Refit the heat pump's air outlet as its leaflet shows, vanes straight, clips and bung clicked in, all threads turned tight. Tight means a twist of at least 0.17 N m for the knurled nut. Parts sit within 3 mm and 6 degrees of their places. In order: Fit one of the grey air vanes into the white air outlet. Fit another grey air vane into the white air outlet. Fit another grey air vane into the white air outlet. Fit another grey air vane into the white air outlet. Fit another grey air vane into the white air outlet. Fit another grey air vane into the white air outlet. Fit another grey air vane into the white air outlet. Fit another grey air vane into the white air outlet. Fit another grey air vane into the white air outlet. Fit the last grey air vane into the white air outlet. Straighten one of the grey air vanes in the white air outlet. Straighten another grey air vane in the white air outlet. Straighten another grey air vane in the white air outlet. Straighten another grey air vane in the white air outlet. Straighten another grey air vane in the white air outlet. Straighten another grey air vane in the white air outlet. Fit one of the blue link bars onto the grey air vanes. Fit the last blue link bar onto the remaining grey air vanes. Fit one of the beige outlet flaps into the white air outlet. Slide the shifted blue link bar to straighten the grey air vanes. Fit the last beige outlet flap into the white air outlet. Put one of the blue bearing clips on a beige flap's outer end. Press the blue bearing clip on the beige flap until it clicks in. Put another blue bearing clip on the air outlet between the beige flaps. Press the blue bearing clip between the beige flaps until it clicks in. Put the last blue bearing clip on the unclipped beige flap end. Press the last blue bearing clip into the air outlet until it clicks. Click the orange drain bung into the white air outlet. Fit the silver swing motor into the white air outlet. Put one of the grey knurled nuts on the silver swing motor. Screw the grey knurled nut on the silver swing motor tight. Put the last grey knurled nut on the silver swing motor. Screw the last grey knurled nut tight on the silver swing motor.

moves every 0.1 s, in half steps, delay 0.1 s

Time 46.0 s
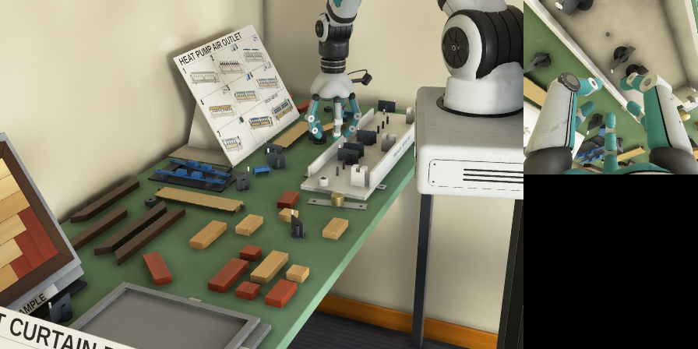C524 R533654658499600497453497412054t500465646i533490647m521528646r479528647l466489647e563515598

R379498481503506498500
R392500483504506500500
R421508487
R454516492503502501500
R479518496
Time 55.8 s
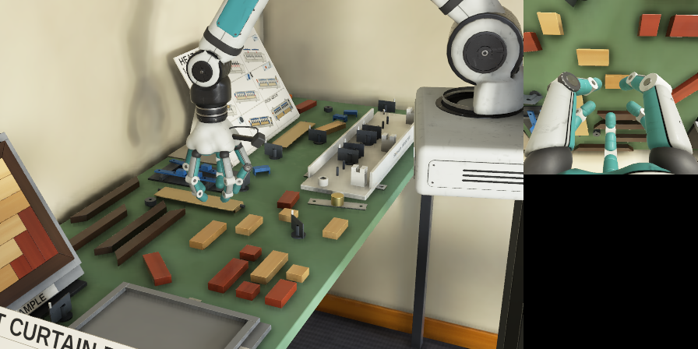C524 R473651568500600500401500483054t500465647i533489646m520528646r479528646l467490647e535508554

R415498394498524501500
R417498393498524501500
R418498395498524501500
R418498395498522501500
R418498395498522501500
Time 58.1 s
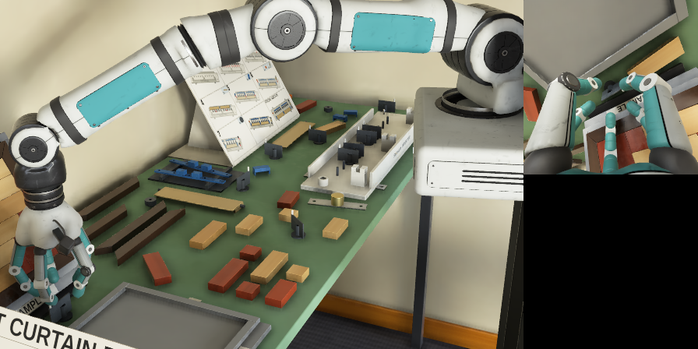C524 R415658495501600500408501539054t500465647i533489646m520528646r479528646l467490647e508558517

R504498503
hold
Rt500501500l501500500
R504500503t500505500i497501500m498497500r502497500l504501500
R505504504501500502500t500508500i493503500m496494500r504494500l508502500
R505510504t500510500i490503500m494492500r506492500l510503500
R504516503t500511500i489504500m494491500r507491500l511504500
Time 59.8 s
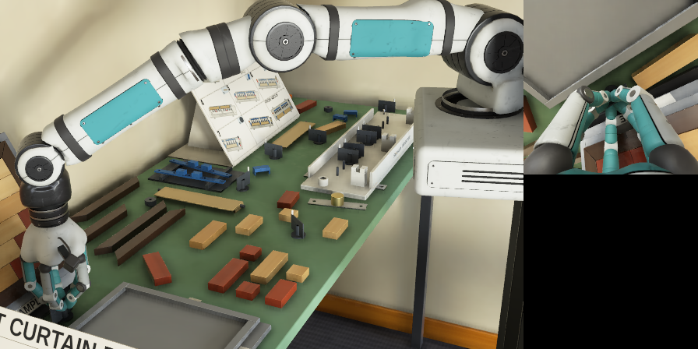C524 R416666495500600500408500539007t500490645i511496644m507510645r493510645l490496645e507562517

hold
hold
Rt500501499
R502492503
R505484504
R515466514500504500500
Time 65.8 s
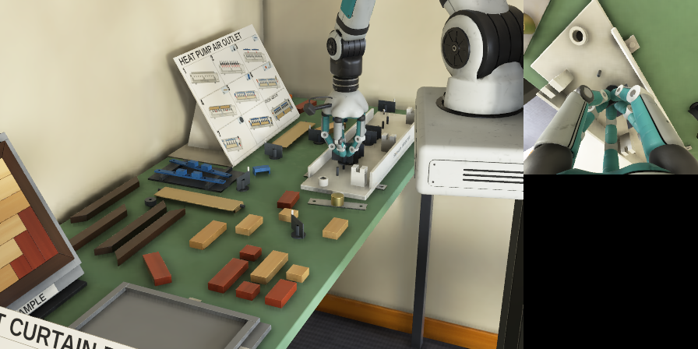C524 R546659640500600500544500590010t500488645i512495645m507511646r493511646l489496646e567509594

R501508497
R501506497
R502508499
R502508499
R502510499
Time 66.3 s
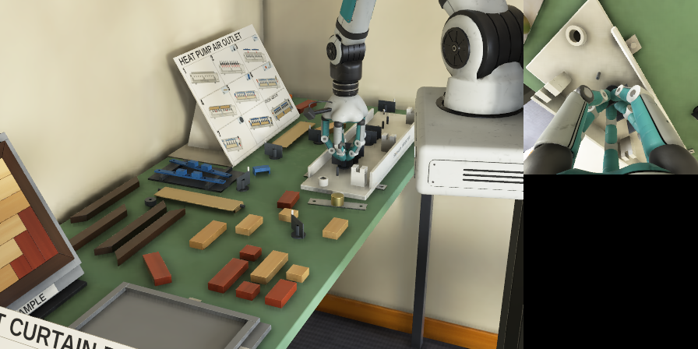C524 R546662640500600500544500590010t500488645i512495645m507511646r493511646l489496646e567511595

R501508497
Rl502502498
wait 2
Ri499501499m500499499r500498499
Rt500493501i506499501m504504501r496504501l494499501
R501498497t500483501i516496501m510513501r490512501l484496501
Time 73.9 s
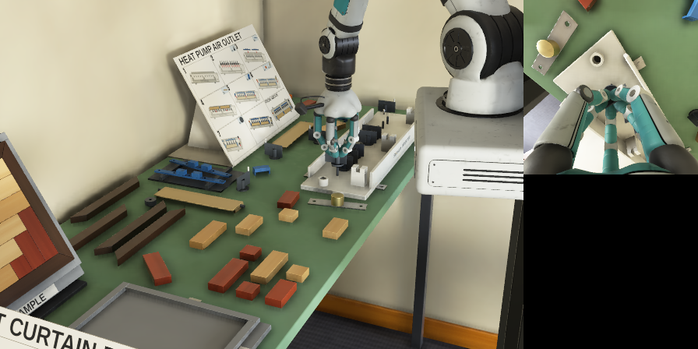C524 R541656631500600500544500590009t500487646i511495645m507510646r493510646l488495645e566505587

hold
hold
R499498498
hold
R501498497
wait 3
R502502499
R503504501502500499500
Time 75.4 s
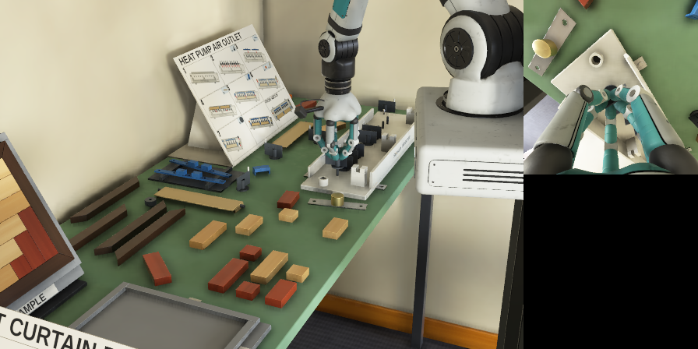C524 R541658631501600501544499590009t500487646i511495645m507510646r493510646l488495645e564506588

R502508499
R502508499
R502508499
R502508499
R502508499
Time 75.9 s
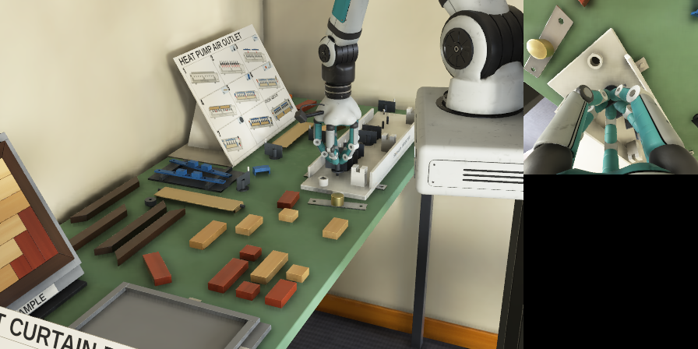C524 R541660631501600501544499590009t500487646i511495645m507510646r493510646l488495645e564508590

R502508499
R501508497
R501510497
R502508499
R502504499
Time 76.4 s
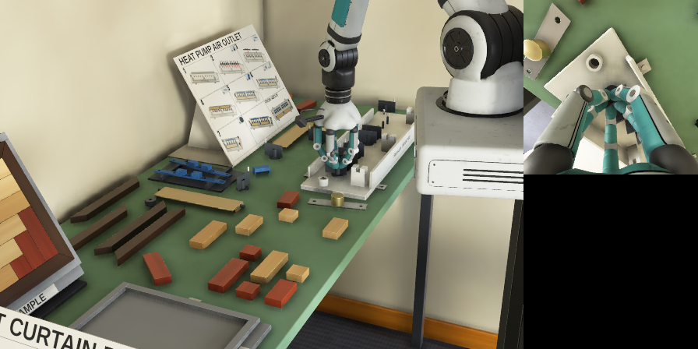C524 R541663631501600501544499590009t500487646i511495645m507510646r493510646l488495645e563509591

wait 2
Rt500499500i501501499m500499499r500499499l500501499
R502498499t500490501i509499501m505507501r494507501l491499501
Rt500481501i518496501m511515501r489515501l482496501
R500496500t500480501i520495502m513517501r487517501l480495502
R500488500l485495501
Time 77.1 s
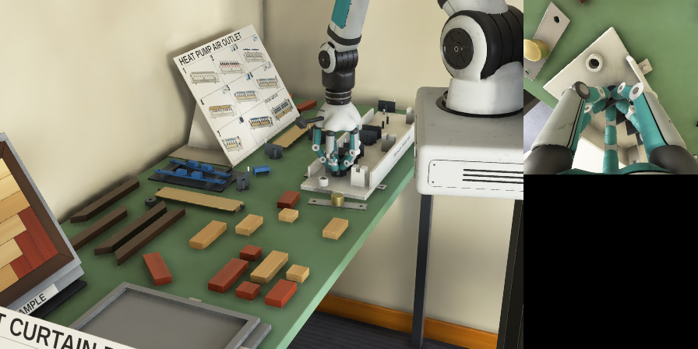C524 R541663631501600501544499590032t500474647i522493646m513519646r487519646l479493646e563509591

R501478497l488496501
R499458494500496500500i503499500l489496501
R490442494500490500500l494498501
R464450493500470500500l499500500
R433472487500448500500l502500500
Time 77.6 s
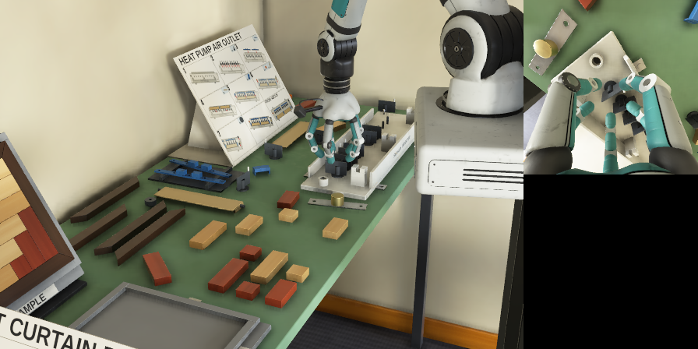C524 R540655631501600501541499591054t500465647i533489647m521528647r479528646l465489647e565504586

R403488483500426500500
R385496480498412501500
R377498478497406499500
R377498478497404499500
R382500477498406501500
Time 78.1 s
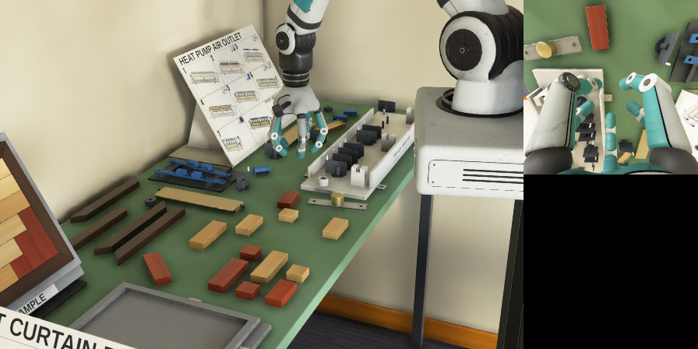C524 R511651626501600501464500593054t500465647i533489647m521528647r479529646l466489647e550508581

R389502478499412503500
R414514482499432503500
R443528489499454503500
R472530495498474501500
R490522499
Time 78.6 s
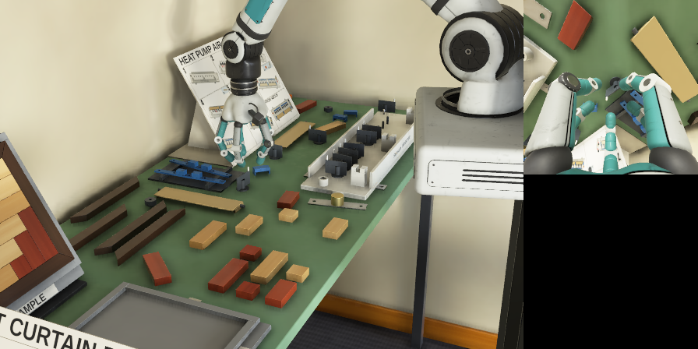C524 R488655622500600500417500556054t500465647i533489647m521528647r479529646l467489647e540515580

R500512500
hold
R502498499501500502500
hold
hold
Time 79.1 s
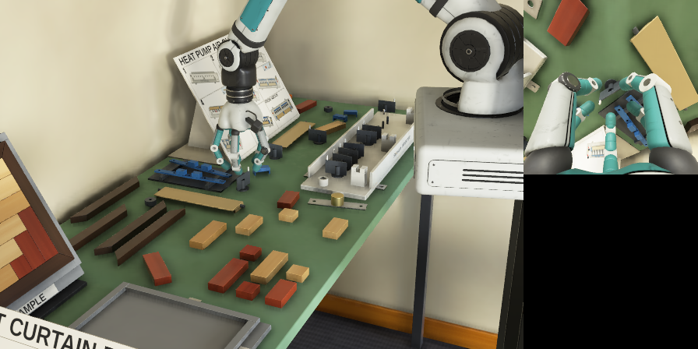C524 R486658621500600500415500552054t500465647i533489647m521528647r479529646l467489647e538518581

R502502499t500502500i498501500m499499500r501499500l501501500
R503506501t500506500i495502500m497496500r503496500l505502500
R503514501t500509500i492503500m495493500r505493500l508503500
R502520499500498500500t500510500i490503500m494491500r506492500l510503500
R502524499t500511500i489503500m493491500r507491500l511504500
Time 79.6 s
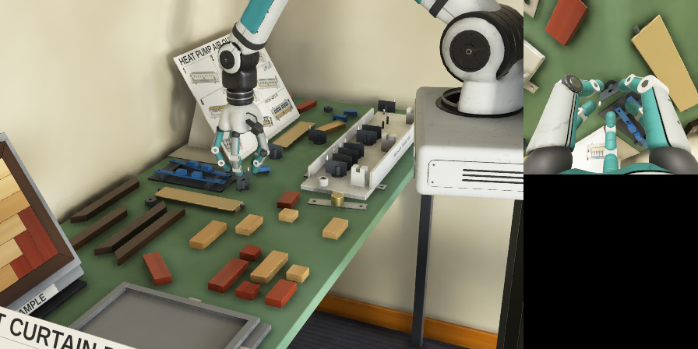C524 R486660622500600500415500552046t500470647i529491647m519525647r482525647l470490647e538519581

R502522499t500511500i488504500m493490500r507490500l511504500
R502518499t500509500i489504500m493490500r507490500l512504500
R502512499i494502500m496495500r503495500l506502500
R502506499t500504499i495501499m496496499r503495499l505502499
Rt500504498i495502497m497496497r503496497l505502497
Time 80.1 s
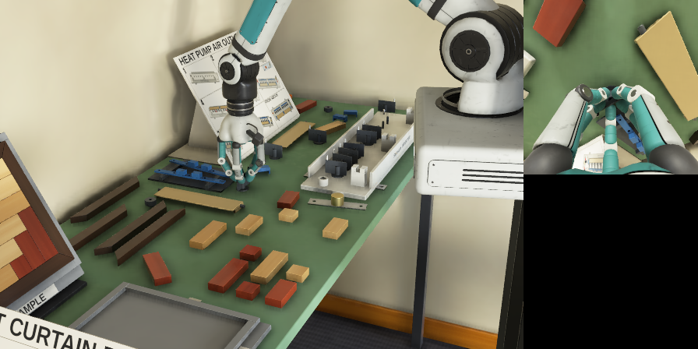C524 R486666621500600500414500552015t500486647i514495647m509513647r491513647l485495647e535522583

Rt500506496i490504494m494492494r506492494l509503494
Rt500509495i486505492m492488492r508489492l513505492
Rt500505497i491504494m495492495r505492495l508503495
Rt500500501i498501499m499498499r501498499l501501499
hold
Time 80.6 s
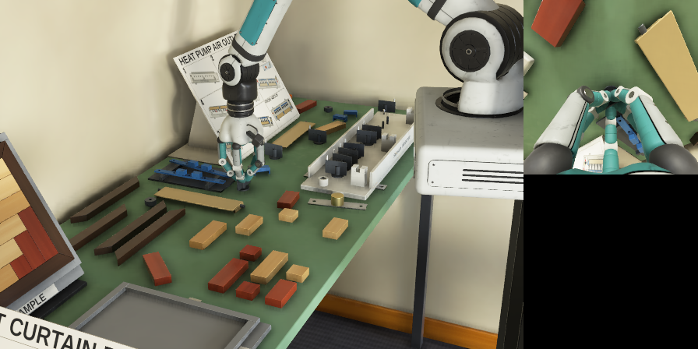C524 R486666621500600500414500552007t500490645i510496645m506510645r493510645l489496645e535523583

hold
Rt500501499r501498499
R503494501
R503486501
R516466507500492500500
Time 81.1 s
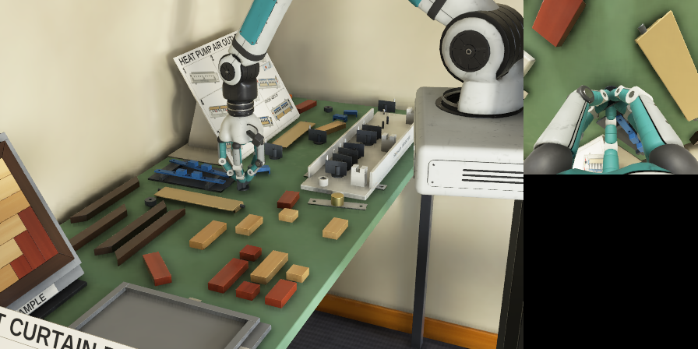C524 R487665622500600500414500552009t500488646i511495646m507511646r493511645l488495645e536522583

R535438522500478500500
R562422541500460500500
R591422559500442500500
R608442570500432500500
R613468574500428500500
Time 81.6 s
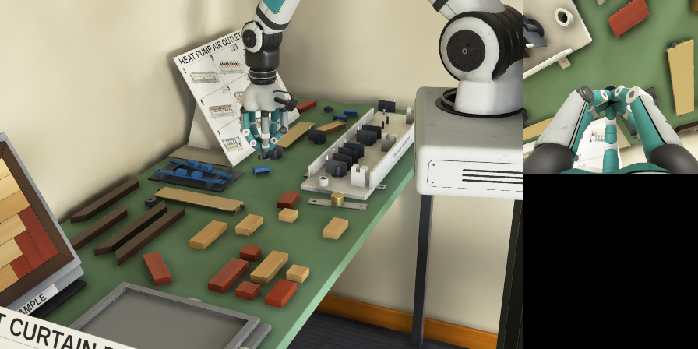C524 R505648634499600500401499513009t500488645i511495646m507511646r493511645l488495645e551509583

R613486574500428500500
R613496574501428497500
R613498574501426497500
R613500574502426499500
R615500573502426499500
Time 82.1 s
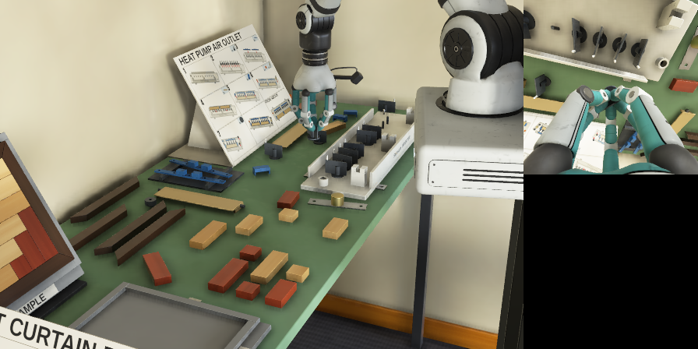C524 R532646652499600499411499453009t500488646i511495646m507511646r493511645l488495645e563508590

R614502571502428499500
R605510567502432499500
R582530552502446499500
R554544534502464499500
R525540516502482499500
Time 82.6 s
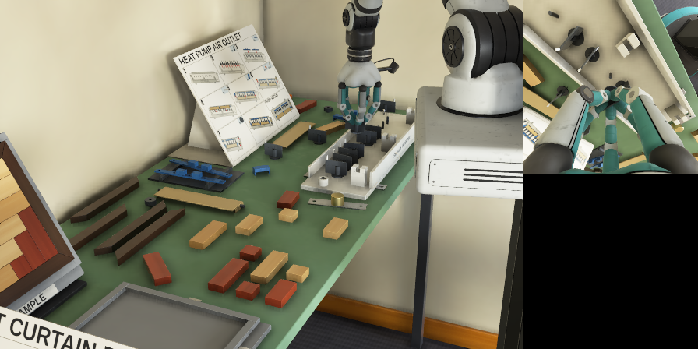C524 R558651669499600500451499413009t500488646i511495646m507511646r493511645l488495645e576513601

R509526504
R502510499502498499500
hold
R499498498500500500500
hold
R501498497
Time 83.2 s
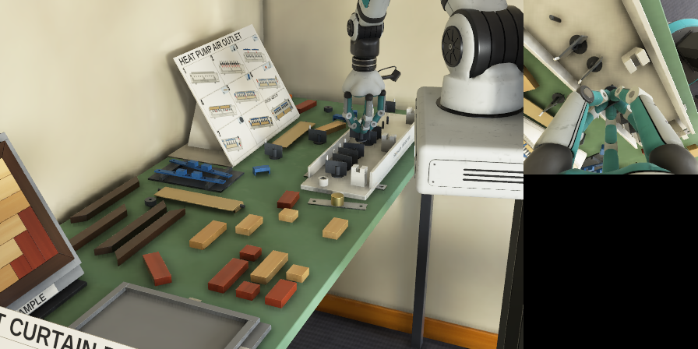C524 R560656671500600500456500410009t500488646i511495646m507511646r493511645l488495645e576517605

R501498497
R501500497
R501504497498500501500
R501504497
R501504497
R501506497500500500500
R501508497
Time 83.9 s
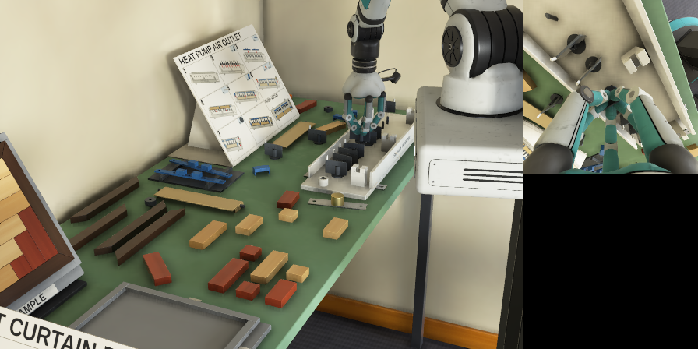C524 R560657670499600499456499410009t500488646i511495646m507511646r493511645l488495645e576518606

R501508497
R501508497
R501508497
R501508497
R502508499
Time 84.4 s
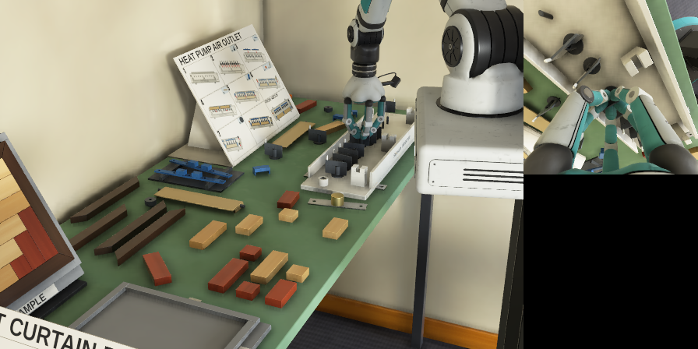C524 R560660670499600499456499410009t500488646i511495646m507511646r493511645l488495645e576520607

R500506500
R499506498
R501508497
R501510497
R502508499
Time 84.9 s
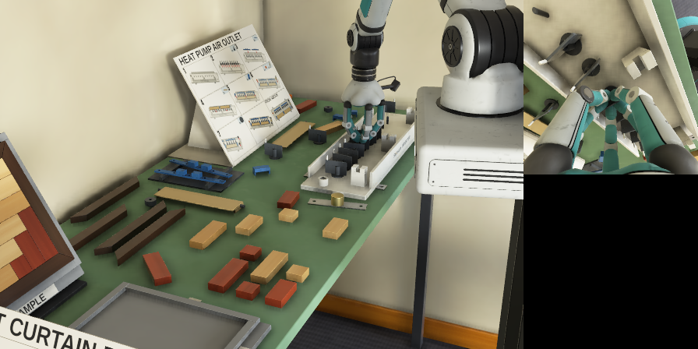C524 R560662670499600499456499410009t500488646i511495646m507511646r493511645l488495645e576521608

hold
hold
R501498497
Rt500497500i501501499m501500499r499500499l498501500
Rt500488501i511497501m507508501r493508501l489498501
R501496497t500480501i520494501m512515501r488515501l481495501
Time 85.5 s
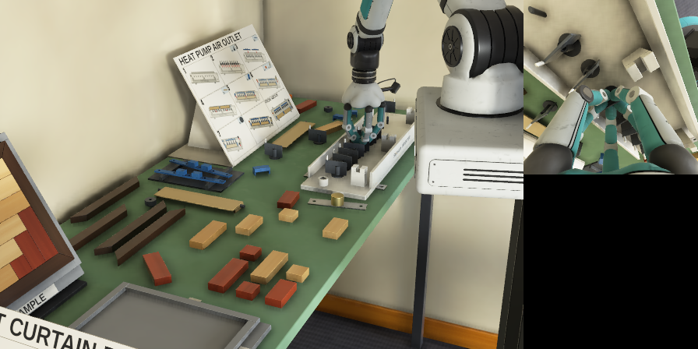C524 R560663670499600499456499410012t500487645i511495645m507512645r492512645l487495645e576522608

R501488497t500481501i520494501m512516501r488516501l481494501
R499476498
R499464498i512497501l493498501
R495454498
R471464498500502500500i502500500
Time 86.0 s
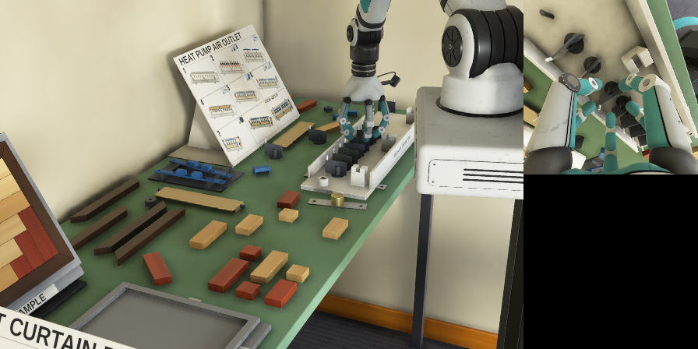C524 R560656670499600499456499410053t500465647i534489646m520528646r479528646l467489647e576518605

R443482497500504500500
R408494499500506500500
R381496501500508500500i499500500
R367498500502508499500
R364500499502508499500
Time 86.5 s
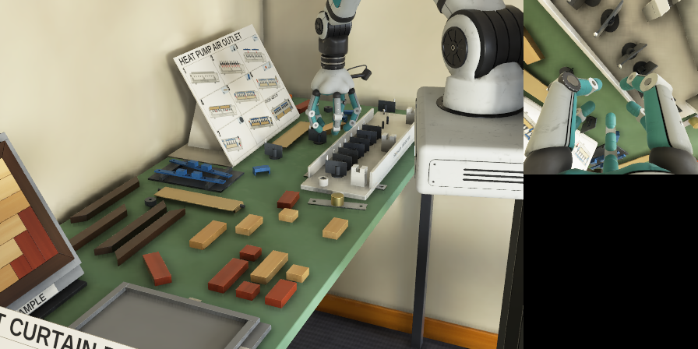C524 R538654671500600499452499412054t500465647i534489646m520529646r479529646l467489647e567520604

R370498498500508500500
R382498498501508502500
R413504496501506502500
R446512498501504502500
R477516499
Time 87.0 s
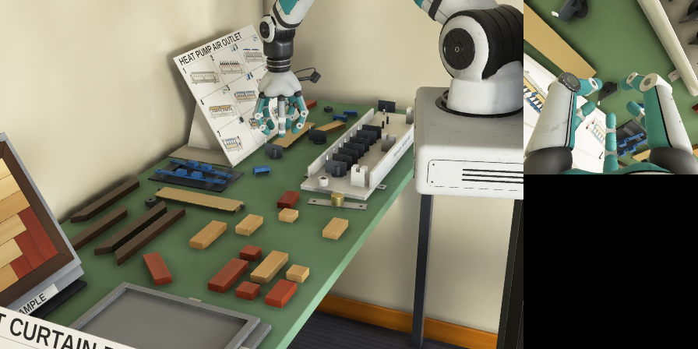C524 R507656671501600499446500416054t500465647i533489646m520529646r479529646l467489647e550531603

R493514499
R501508497
hold
hold
hold
hold
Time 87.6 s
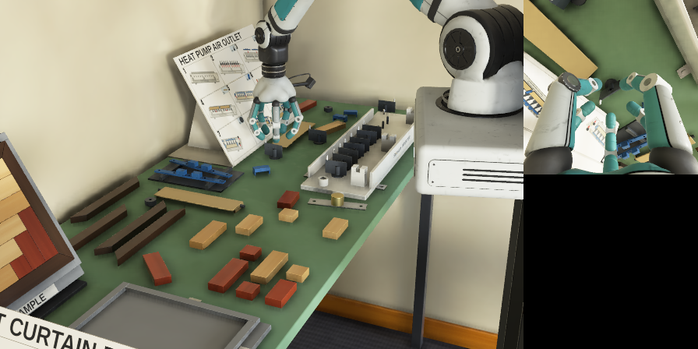C524 R505658671500600500446500416054t500465647i533489646m520529646r479529646l467489647e549532604

hold
R503496498
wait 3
R502502499t500504500i497501500m499497500r502498500l504501500
R502506499t500507500i494502500m497494500r504495500l507502500
R502514499502498499500t500510500i491503500m495492500r506492500l510503500
R501518497t500511500i490503500m493491500r506491500l511503500
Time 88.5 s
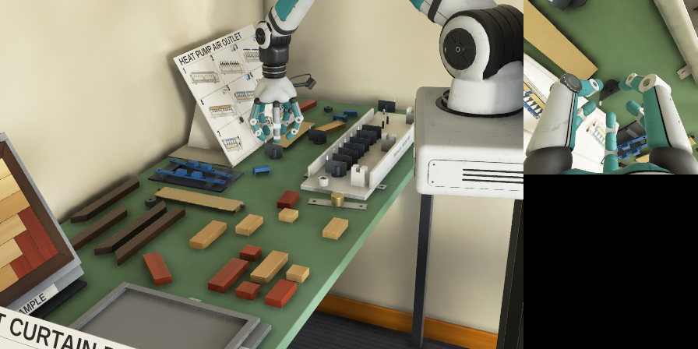C524 R506659671500600500446500416046t500470647i530490646m519525647r481526646l471491647e549533604

R501522497t500511500i489504500m493491500r507491500l511504500
R502522499t500511500i488504500m493490500r507490500l511504500
R502518499t500505500i489503500m494491500r507491500l506502500
R501512497t500505500i495502500m497495500r503496500l506502500
R501504497t500501499i498501499m499499499r501499499l503501499
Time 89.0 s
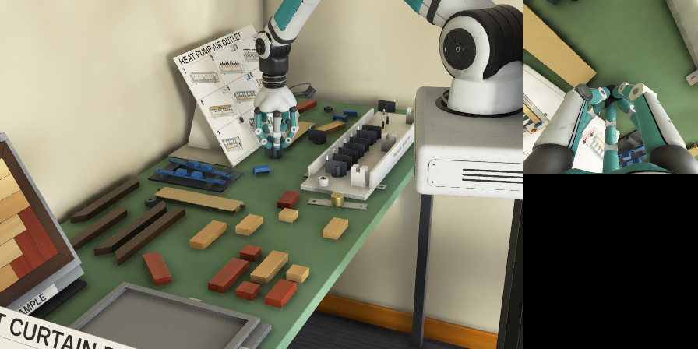C524 R506665671501600500446501416015t500485647i515495647m509512647r491513647l485495647e548537605

Rt500505497i495502496m497496496r503496496l507502496
Rt500507496i490504494m494492494r506492494l511504493
Rt500509495i487505492m491488492r508488492l514505491
Rt500505497i492503495m495492495r505492495l509503495
Rt500499500i499501499m499498499r500499499l501501499
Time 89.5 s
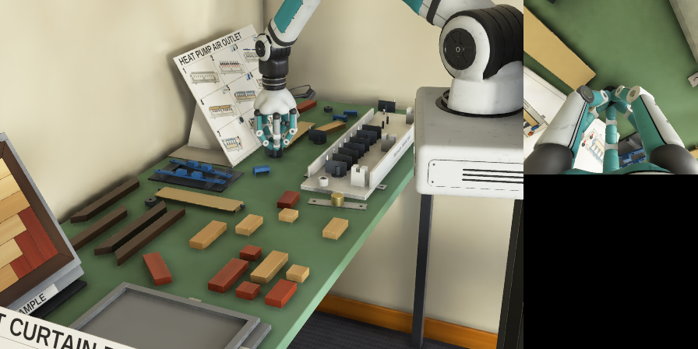C524 R506666671501600500446501416007t500490644i510496645m507510645r493510645l490496645e548537605

Ri500501500r500499500
hold
Rt500501500m499498499
hold
R502496499
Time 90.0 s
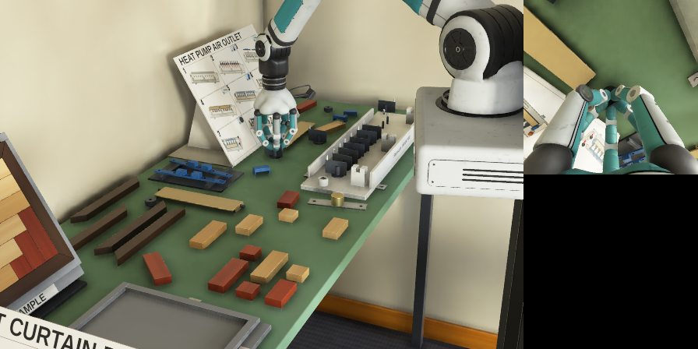C524 R506666671501600500446501416010t500488645i512495645m507511646r492511645l489495645e548537605

R502490499
R506482499
R522460506
R541438516500498500500
R569426528498496501500
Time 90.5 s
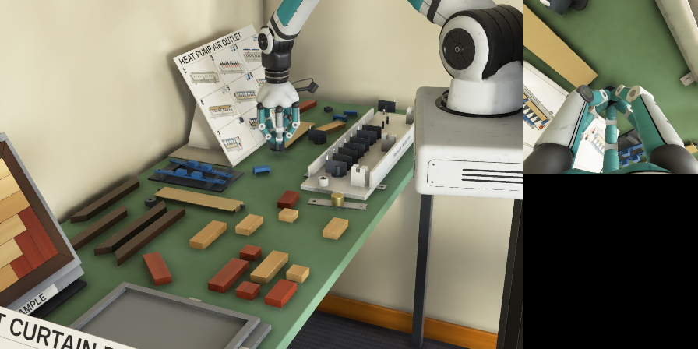C524 R509660672500600501446501416010t500488645i512495645m507511646r492511645l489495645e550534605

R593426539498496501500
R610444548500496500500
R616466551500494500500
R618486550500494500500
R618494550502494499500
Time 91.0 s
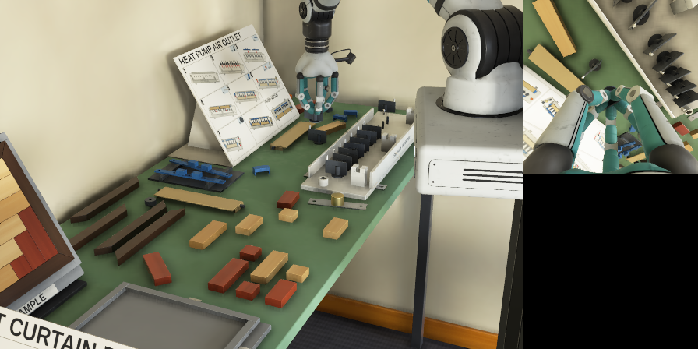C524 R535646684499600500451500413010t500488645i512495645m507511646r492511645l489495645e564524606

R618498550501494497500
R618498551500494500500
R613504549500496500500
R602512543502496499500
R578528532
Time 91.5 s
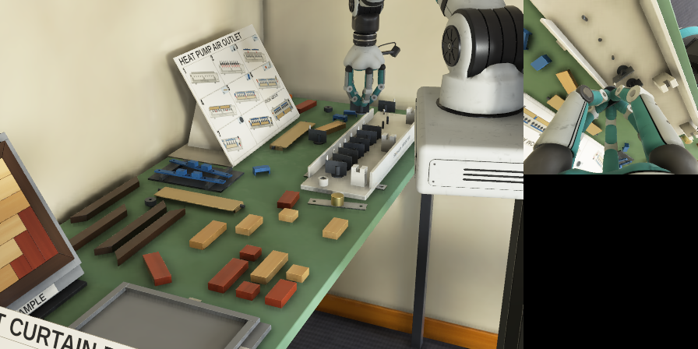C524 R566647698500600500455500411010t500488645i512495645m507511646r492511645l489495645e579528613

R553542521500498500500
R526538510
R508524502
R499508498
R498502497502500499500
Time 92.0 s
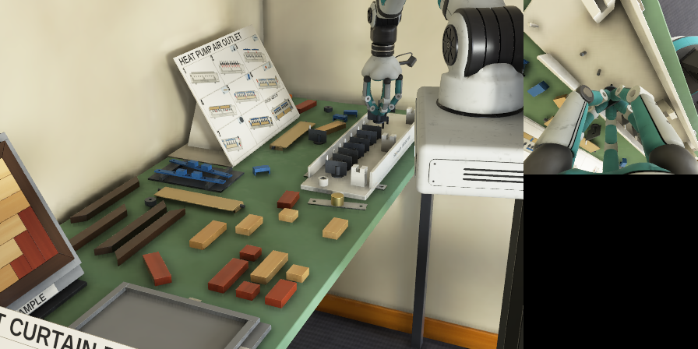C524 R576656702499600500456500410010t500488645i512495645m507511646r492511645l489495645e585536618

hold
hold
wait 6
R501502497
R503504496498500501500
R503504496
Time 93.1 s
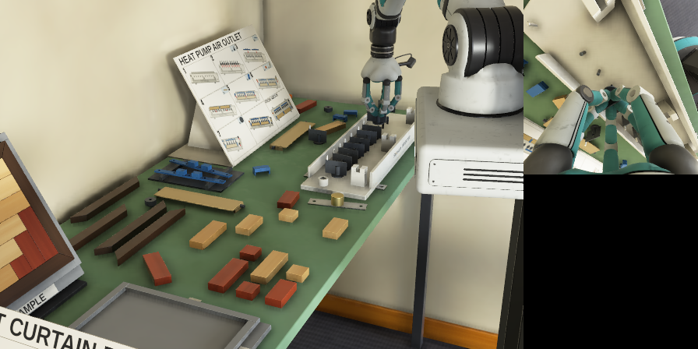C524 R576656702500600500456500410010t500488645i512495645m507511646r492511645l489495645e584536618

R501504497
R501506497
R501508497
R501508497
R501508497
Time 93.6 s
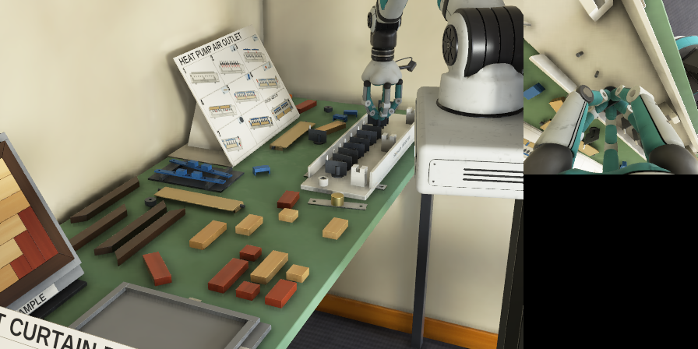C524 R576658702499600499456499410010t500488645i512495645m507511646r492511645l489495645e585537619

R501508497
R499508498
R499508498
R500508500
R502508499
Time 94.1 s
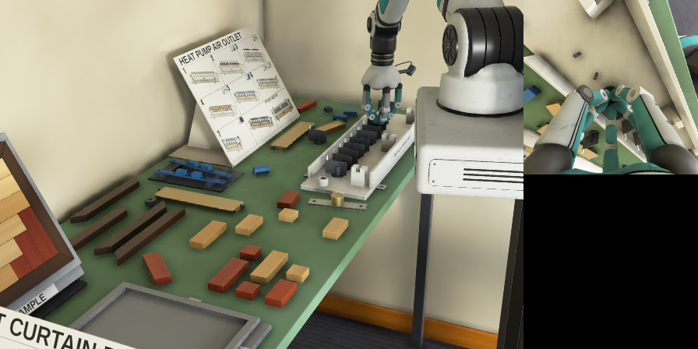C524 R576662702499600499456499410010t500488645i512495645m507511646r492511645l489495645e585540620

R501508497
R501508497
hold
hold
R501500497
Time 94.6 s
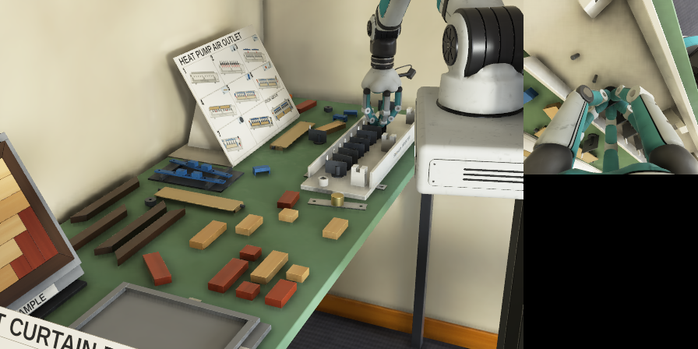C524 R576663702499600499456499410010t500488645i512495645m507511646r492511645l489495645e585541620

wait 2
R499498498t500499500i501501499m500499499r500500499l500501499
Rt500490501i509498501m506507501r495507501l491498501
R501496497t500481501i518495501m511514501r489514501l482495501
Rt500480501i520495501m512516501r488516501l479494501
R502488499i515496501
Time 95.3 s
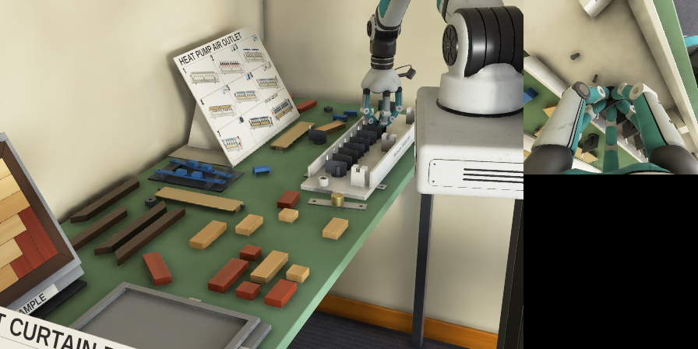C524 R576663702499600499456499410033t500474646i522492646m514519646r486520646l478493646e585540620

R499478498
R497462499t500498500
R492452498
R470462492
R442482487499502498500
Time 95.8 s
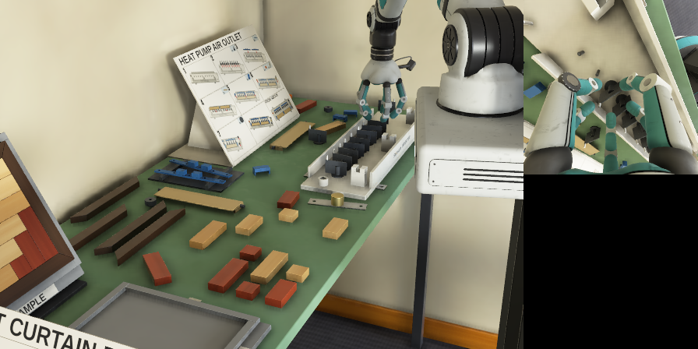C524 R575655702499600500456499410053t500465647i533489646m520528646r480528646l467489646e583535617

R405496482499504498500
R378498479500504500500
R370498477502504499500
R380498478502504499500
R410506482501504502500
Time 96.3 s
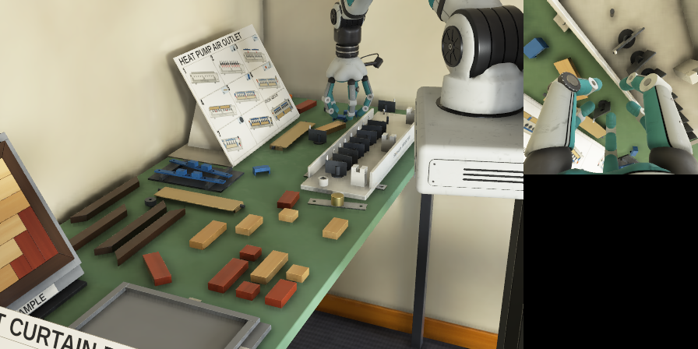C524 R550654698501600500454500411054t500465647i533489647m520528646r480528646l466489646e572535615

R443512489
R475516493
R494514497
R502508499
hold
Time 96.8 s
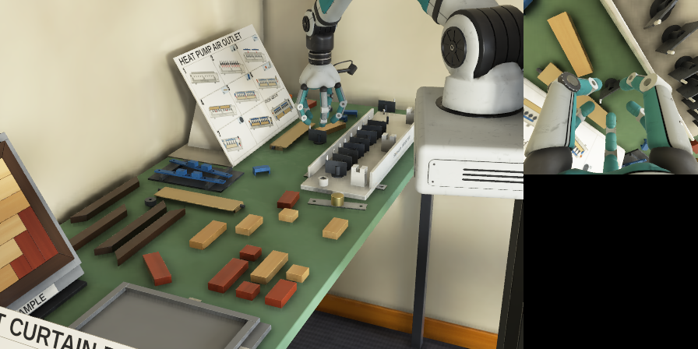C524 R535658695500600500452500412054t500465647i533489647m520528646r480529646l466489646e564539615

R501498497
hold
Rt500502500i498500500m499499500r500499500l501500500
R502500499t500505500i495501500m497496500r502496500l504501500
R502506499500498500500t500508500i492502500m495493500r504494500l507503500
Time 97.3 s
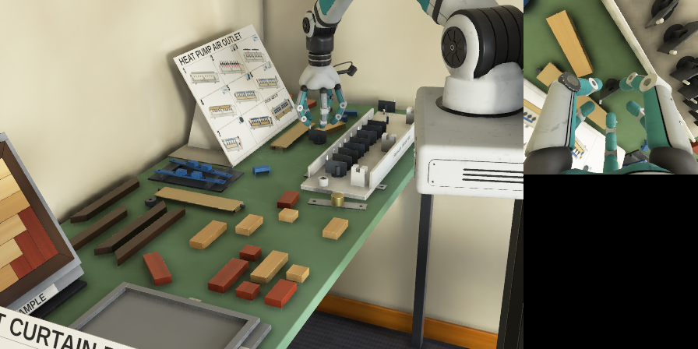C524 R535659695500600500452500412051t500467647i532490647m519527646r480528646l467489646e564540615

R503514498t500510500i490503500m494491500r506492500l510503500
R503518496t500511500i489504500m493491500r507491500l511504500
R501522497t500511500i489504500m493490500r507491500l511504500
R501522497t500511500i489504500m493490500r507491500l511504500
R502518499t500505500i494502500m497495500r503496500l507502500
